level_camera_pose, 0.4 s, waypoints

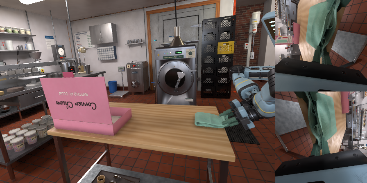R 501 419 900, -84 49 21, -46 -87 17, 8. L 460 417 788, -79 49 37, 46 87 -16, 8. Base. Camera 436, -2 24 97, 100 7 0
R625605475416549521454413517008 L615604447421549537546587484008 B500500500

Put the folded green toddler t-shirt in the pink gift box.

R612570480446584510421446529006 L602570452451583526579555472006
